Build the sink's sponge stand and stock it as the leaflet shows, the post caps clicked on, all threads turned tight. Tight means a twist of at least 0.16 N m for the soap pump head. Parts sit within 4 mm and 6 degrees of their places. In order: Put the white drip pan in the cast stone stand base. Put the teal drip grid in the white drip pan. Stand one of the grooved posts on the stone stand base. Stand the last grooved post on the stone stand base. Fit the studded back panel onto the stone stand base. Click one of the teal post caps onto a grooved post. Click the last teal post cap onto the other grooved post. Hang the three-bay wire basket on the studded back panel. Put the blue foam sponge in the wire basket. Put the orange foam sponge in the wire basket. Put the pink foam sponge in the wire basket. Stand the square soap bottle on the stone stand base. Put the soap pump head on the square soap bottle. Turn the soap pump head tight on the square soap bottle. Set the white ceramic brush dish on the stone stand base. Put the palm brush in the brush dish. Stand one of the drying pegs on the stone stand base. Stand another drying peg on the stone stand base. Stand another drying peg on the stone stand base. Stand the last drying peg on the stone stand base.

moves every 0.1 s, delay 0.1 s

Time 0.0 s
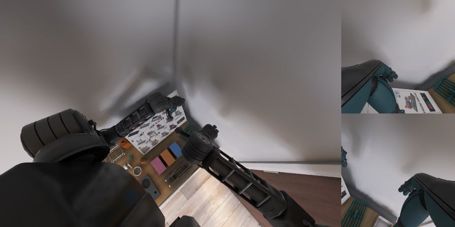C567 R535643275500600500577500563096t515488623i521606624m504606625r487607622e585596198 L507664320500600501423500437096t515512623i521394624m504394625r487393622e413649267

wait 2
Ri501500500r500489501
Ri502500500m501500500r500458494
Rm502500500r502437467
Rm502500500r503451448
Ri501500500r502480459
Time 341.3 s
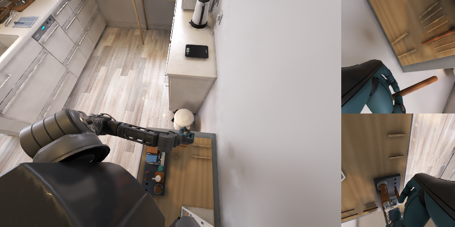C567 R472657166554518582444581519009t518530607i518564608m507544574r490540566e534594090 L526668291537541583434448555001t518466606i519444608m506455562r490457556e408638287

L481486501517483498500
L476484499518482499500
L468482498519481500500
L461481497519481500500
L454480495518481500500
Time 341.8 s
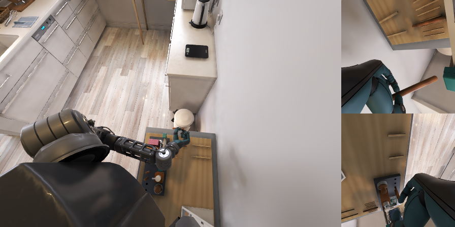C567 R472657166554518582444581519009t518530607i518564608m507544574r490540566e534594090 L513659292509512599421440514001t518466606i519444608m506455562r490457556e407641273

L450481491517482500500
L449485483514484499500
L449489476511488498500e478489489
L451492470507493498500e475486493
L454494466504497497500e469481486
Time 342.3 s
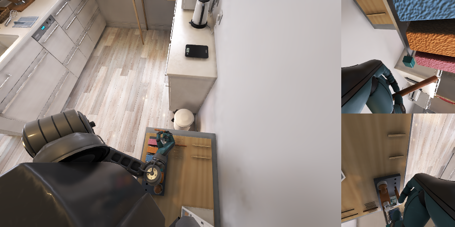C567 R472657166554518582444581519009t518530607i518564608m507544574r490540566e534594090 L487649284480486597422443476001t518466606i519444608m506455562r490457556e397638264

L462498458500502495500e468478478
L471503450495506493500
L478507445489507491500
L482509445485506491500
L485514445483504492500
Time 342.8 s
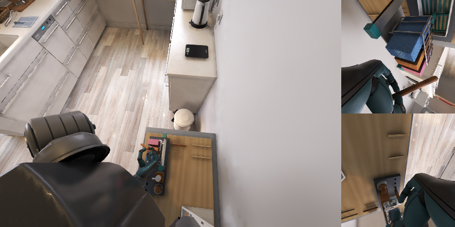C567 R472657166554518582444581519009t518530607i518564608m507544574r490540566e534594090 L468649261483494598415450482001t518466606i519444608m506455562r490457556e383628256

L487519447482503492500
L489523448483502491500
L490525449484501490500
L493528451486501488500
L496533455488501486500
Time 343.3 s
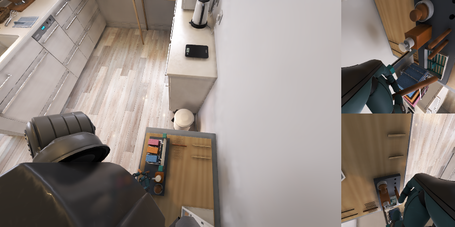C567 R472657166554518582444581519009t518530607i518564608m507544574r490540566e534594090 L462661233491526596407463501001t518466606i519444608m506455562r490457556e380625248

L502542467492501484500
L507548479495501483500
L507545491498501487500
L503535498500500493500
L501519501
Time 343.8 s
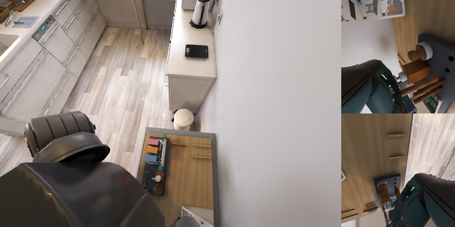C567 R472657166554518582444581519009t518530607i518564608m507544574r490540566e534594090 L463683217502539592401489507001t518466606i519444608m506455562r490457556e388630243

hold
L500500500499500500500
L500500500
hold
hold
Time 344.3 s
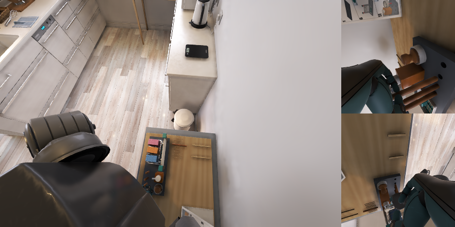C567 R472657166554518582444581519009t518530607i518564608m507544574r490540566e534594090 L463688217502539592401491506001t518466606i519444608m506455562r490457556e390632243

L499500500497500500500
L498501500494500501500
L499503502
L502504504
L504504505
L504504505
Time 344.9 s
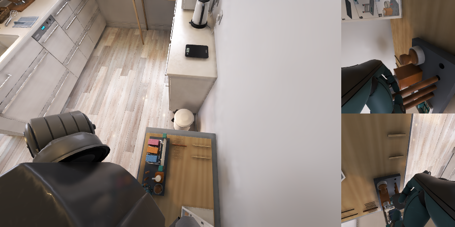C567 R472657166554518582444581519009t518530607i518564608m507544574r490540566e534594090 L463689218502544590401491507001t518466606i519444608m506455562r490457556e389631245

L503505505e504504505
L502505503
L499503499502500498500
L497501495505500496500
L495501493507500495500
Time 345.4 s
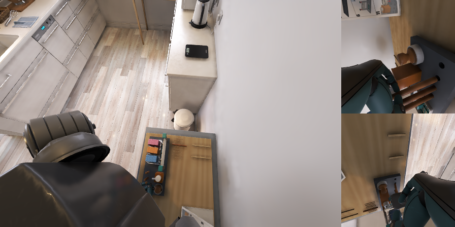C567 R472657166554518582444581519009t518530607i518564608m507544574r490540566e534594090 L464691219502543590401492507001t518465606i519444608m506455562r490457556e391633246

L495501493507500495500
L494501492507500496500
L495500493506500496500
L497500496504500497500
L499500499
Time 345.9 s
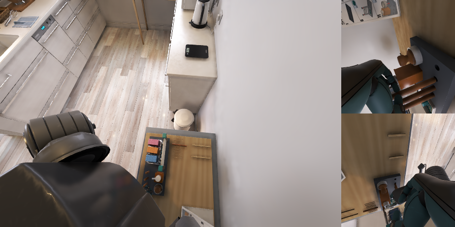C567 R472657166554518582444581519009t518530607i518564608m507544574r490540566e534594090 L462691216506531595400499506001t518465606i519444608m506455562r490457556e394634241

hold
hold
L500495500
L500491500
L501492501497500502500
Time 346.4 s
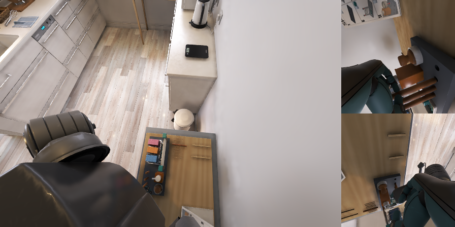C567 R472657166554518582444581519009t518530607i518564608m507544574r490540566e534594090 L462690215506530595400500506001t518465606i519444608m506455562r490457556e394634241

L502497502494499505500
L503499503492499506500
L502499503492500506500
L502499504492500506500
L502500503493500505500
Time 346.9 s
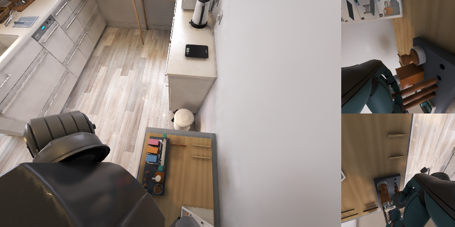C567 R472657166554518582444581519009t518530607i518564608m507544574r490540566e534594090 L462688216503540592400493506001t518465606i519444608m506455562r490457556e391632243

L502500502496500503500
hold
hold
hold
L498501499497500498500
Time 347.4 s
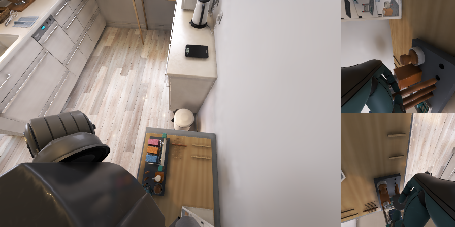C567 R472657166554518582444581519009t518530607i518564608m507544574r490540566e534594090 L463688217500546589401489506001t518465606i519444608m506455562r490457556e389631245

L497503499494499497500
L498504501
L501504504499500499500
L503505505
L503505505
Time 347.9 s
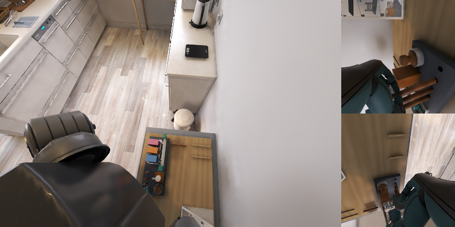C567 R472657166554518582444581519009t518530607i518564608m507544574r490540566e534594090 L462690217501550586401492506001t518465606i519444608m506455562r490457556e388631246

L504504504
L503504503
L500503500502500498500
L497501496504500497500
L496500494505500496500
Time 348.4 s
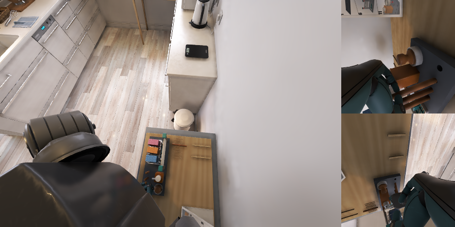C567 R472657166554518582444581519009t518530607i518564608m507544574r490540566e534594090 L464692219502548588400494506001t518466606i519444608m506455562r490457556e389632247

L496500494505500496500
L496500494505500496500
L496500494505500497500
hold
hold
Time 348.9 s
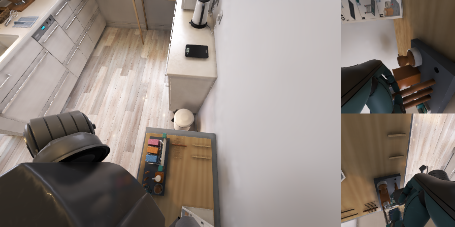C567 R472657166554518582444581519009t518530607i518564608m507544574r490540566e534594090 L462692216505540592400499506001t518465606i519444608m506455562r490457556e391633244

hold
L500502500
L500505500
L500506500
L500506500
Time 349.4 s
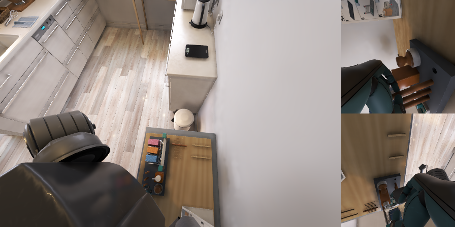C567 R472657166554518582444581519009t518530607i518564608m507544574r490540566e534594090 L462693216505540592400499506001t518465606i519444608m506455562r490457556e392633243

hold
hold
hold
Lt500498499i500503498
Lt501500500i500501500
Lt500502500i500498500
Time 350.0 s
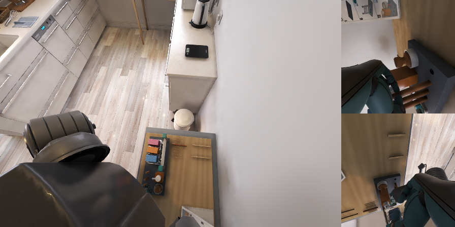C567 R472657166554518582444581519009t518530607i518564608m507544574r490540566e534594090 L462694216505540592400499506001t518466606i519444608m506455562r490457556e393633243

Lt500504500i500495500
Lt499506500i499492500m500501503r500501502
Lt500503500i499494500m500501507r500501505
Lm500501508r500501505
Lt500499500m500500506r500501506
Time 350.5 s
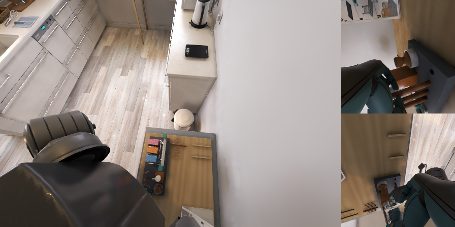C567 R472657166554518582444581519009t518530607i518564608m507544574r490540566e534594090 L462694216505540591400499506010t518471606i518437608m506456566r490458558e393633243

Lm500500505r500501505
Lr500501504
hold
hold
L500499497
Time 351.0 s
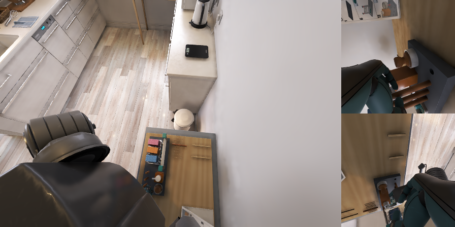C567 R472657166554518582444581519009t518530607i518564608m507544574r490540566e534594090 L461694216505540591400499506009t518470606i518436608m506457574r490460566e393633243

L499496485
L498492472500500499500
L499490471497503497500
L501488480494507495500t500499500i500501500
L506483494489514491500
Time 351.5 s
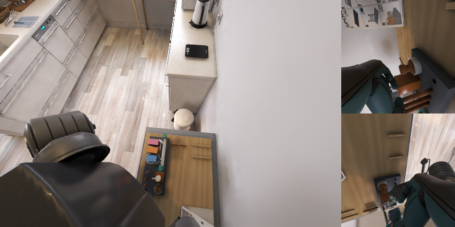C567 R472657166554518582444581519009t518530607i518564608m507544574r490540566e534594090 L461691207507541591400501507009t518470606i518436608m506457574r490460566e394632237

L514478503485520486500
L523474508483524484500
L530472509484526483500
L537471508486527483500
L541471507487527484500
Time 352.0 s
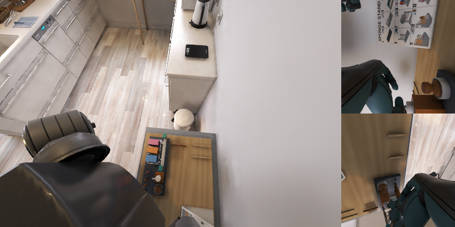C567 R472657166554518582444581519009t518530607i518564608m507544574r490540566e535594090 L472680206548556568412530538008t518470606i518437608m506457574r490460566e389633261

L546470505488528486500
L548470504489528488500
L550470503489527490500
L551471503489527493500
L550472505489527497500
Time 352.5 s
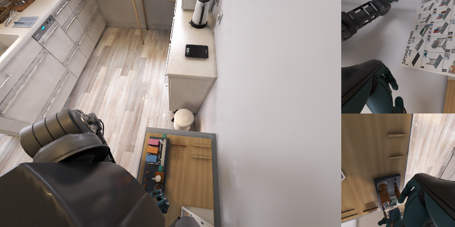C567 R472657166554518582444581519009t518530607i518564608m507544574r490540566e534594090 L497664207584550522448558563008t518470606i518437608m506457574r490460566e400633289

L547474508489527501500
L541479515492526505500e542487541
L535486521497526507500e540482540
L526494524502523509500
L519502524506519509500
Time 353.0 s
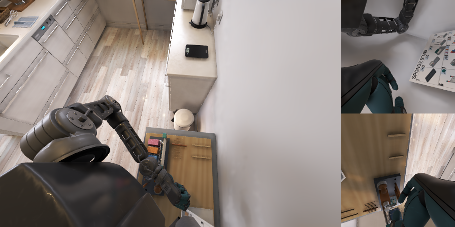C567 R472657166554518582444581519009t518530607i518564608m507544574r490540566e534594090 L518653210582552478476567570008t518470606i518437608m506457574r490460566e420628311

L514510524509514508500
L510518523510511508500
L508521523511509509500
L507526526513509511500
L508535533516511515500
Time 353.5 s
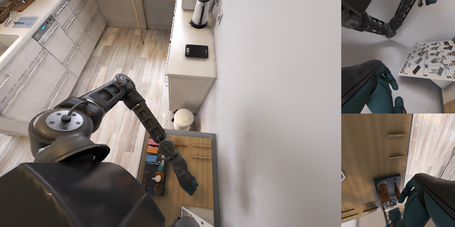C567 R472657166554518582444581519009t518530607i518564608m507544574r490540566e534594090 L526659223562570465488553584008t518470606i518437608m506457574r490460566e443610329

L506541538517512519500
L505541540516511521500
L504541541515511523500e538477494
L503541541515511525500e536488489
L502540541514510526500e536496484
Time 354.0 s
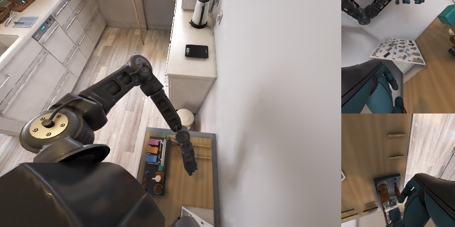C567 R472657166554518582444581519009t518530607i518564608m507544574r490540566e534594090 L528680243528593478494524597008t518470606i518437608m506457574r490460566e466591332

L501539542513509527500
L500537541511509527500
L498535539510508526500
L497529533509506522500
L498521526508504516500e517521476
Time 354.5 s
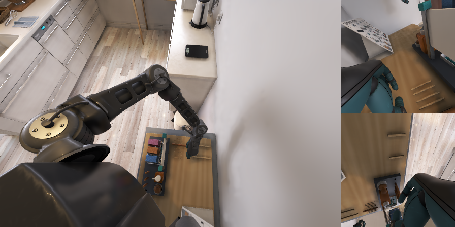C567 R472657166554518582444581519009t518530607i518564608m507544574r490540566e534594090 L526701266479598498505503600008t518470606i518437608m506457574r490460566e483594321

L498512516505503510500e506517485
L498505507
hold
hold
L500514500501502501500e500515490
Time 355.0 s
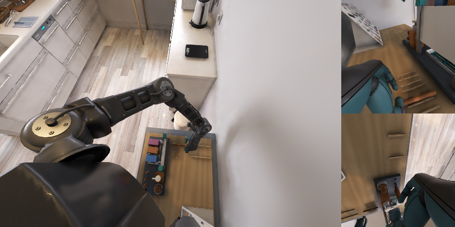C567 R472657166554518582444581519009t518530607i518564608m507544574r490540566e534594090 L524707273463593507510497599008t518470606i518437608m506457574r490460566e487601314

L500526500501505501500e499529480
L499530498e498531478
L500524499500502500500e499522481
L500515501
hold
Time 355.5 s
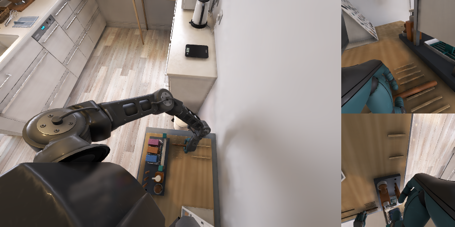C567 R472657166554518582444581519009t518530607i518564608m507544574r490540566e534594090 L524717274463592509514496599008t518470606i518437608m506457574r490460566e487612306

hold
hold
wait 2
L500501500
hold
L500501499
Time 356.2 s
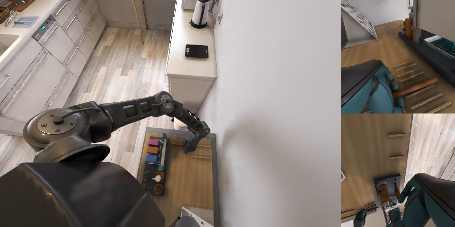C567 R472657166554518582444581519009t518530607i518564608m507544574r490540566e534594090 L524718274463592509514496599008t518470606i518437608m506457574r490460566e487613304

L500501500
L500502500t500496500i501506500
hold
Lt500496500i500506500
Li500506500
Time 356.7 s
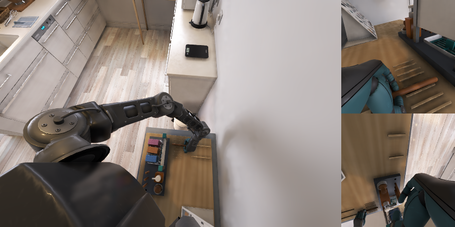C567 R472657166554518582444581519009t518530607i518564608m507544574r490540566e534594090 L524719273463592509515496599003t518467607i519441608m506457574r490460566e487613304

Lt500502499i500501499
Lt501499498i501503498m500500499r500500499
Lt501497497i501503497m500500497r500500497
Lt500498499i500502499
L500501499t499499500m500500497r500500497
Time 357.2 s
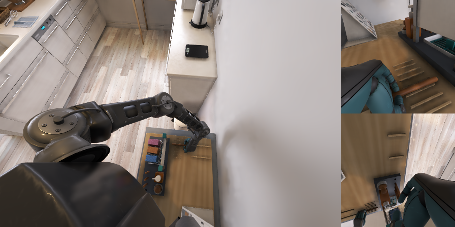C567 R472657166554518582444581519009t518530607i518564608m507544574r490540566e534594090 L524719274463592509514496599001t518466606i519444608m506457572r490460564e487613304

Lm500500497r500500497
L500502500r500499498
Lt500499499i501503499
L500501500t500498499m500500499r500499499
Lm500499498
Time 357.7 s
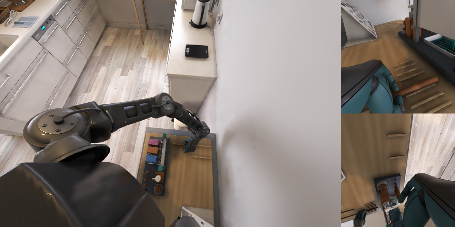C567 R472657166554518582444581519009t518530607i518564608m507544574r490540566e534594090 L524719273463592509515496599001t518466606i519444607m507457568r490459561e487613303

L499501500t499497499i500504499r500499498
Lm500500497r500499498
Lt500496498m500500497r500499497
L500500500i501504498
L500498500m500499498
L500495500
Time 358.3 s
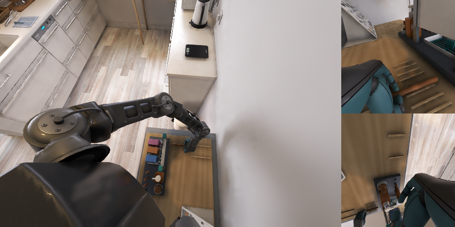C567 R472657166554518582444581519009t518530607i518564608m507544574r490540566e534594090 L524719273463592509515496599001t518466606i519444608m507456564r490457557e487613304

L500493500t500498499i501503499
L500492501t500499499i500502499m500501502r500501501
L499494501m500501503r500501502
Lm500501504r500501503
hold
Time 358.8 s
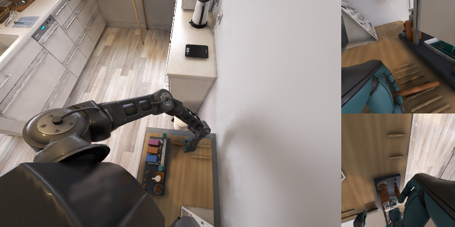C567 R472657166554518582444581519009t518530607i518564608m507544574r490540566e534594090 L524716273463592509515496599001t518466606i519444608m507456564r490458557e487611306

hold
hold
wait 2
Lt500498499i501504497
Li501505497m500499499r500500499
L500497500t500497499i501506498m500499498r500499498
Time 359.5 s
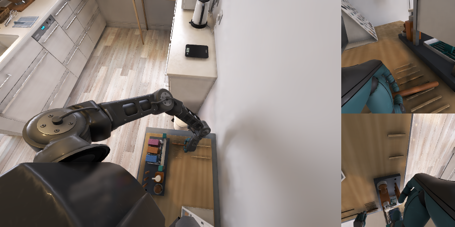C567 R472657166554518582444581519009t518530607i518564608m507544574r490540566e534594090 L524716274463592509515496599001t518466606i519444608m507456567r490458560e487611307

L500494500i501505498m500499498
L501492500m500500498r500499498
L500492500t500496498
L500494500
hold
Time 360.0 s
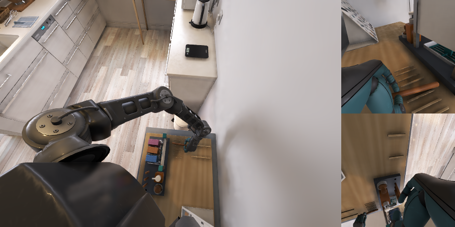C567 R472657166554518582444581519009t518530607i518564608m507544574r490540566e534594090 L524713273463592509515496599001t518466606i519444608m507455564r490457557e486609309

L500500500
hold
L500498500
L500488498499500499500
L501475495497500497500
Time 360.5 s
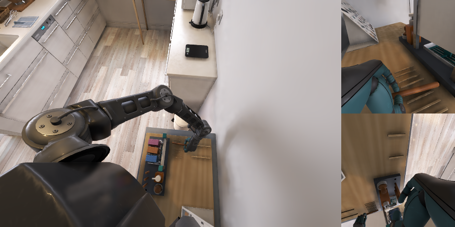C567 R472657166554518582444581519009t518530607i518564608m507544574r490540566e534594090 L524712273463592509514496599001t518466606i519444608m507456564r490457557e486608309

L503467484491500491500
L504464470485500483500i501505497m500500499
L503463459482501477500
L503463456481501474500t500495498i501506497r500500499
L502464455482501473500t500494497i501507496
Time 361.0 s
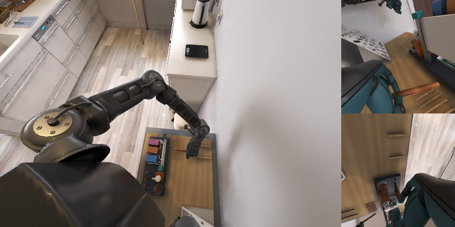C567 R472657166554518582444581519009t518530607i518564608m507544574r490540566e534594090 L527694259490599489517513598001t518466606i519444608m507456563r490457557e477601322

L501465455484501471500t500493497i501508496
L500465455487500470500t500492496i501509495
L499464455488499470500t501491495i502510494m500499499
L498463456489499470500
L497462457490498471500
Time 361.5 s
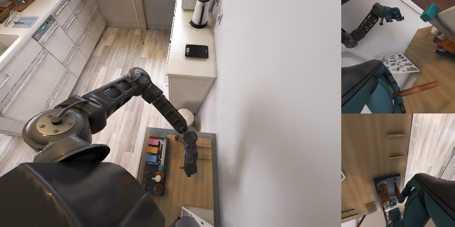C567 R472657166554518582444581519009t518530607i518564608m507544574r490540566e534594090 L529675234540585465529525593001t518466606i519445608m507455563r490457556e461604328

L497461459490496471500
L497460459490495472500
L496460459489493473500
L495460460489492475500
L492466464489490478500
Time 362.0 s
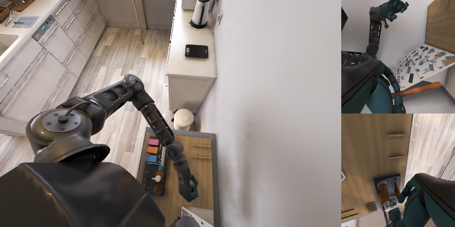C567 R472657166554518582444581519009t518530607i518564608m507544574r490540566e534594090 L529652212578547459533525591001t518466606i520445608m507455562r490457556e451612326

L490473468489488482500
L485484471489485487500
L480493476491483491500
L472506482494477494500
L464516487497472497500t501494497i500507495
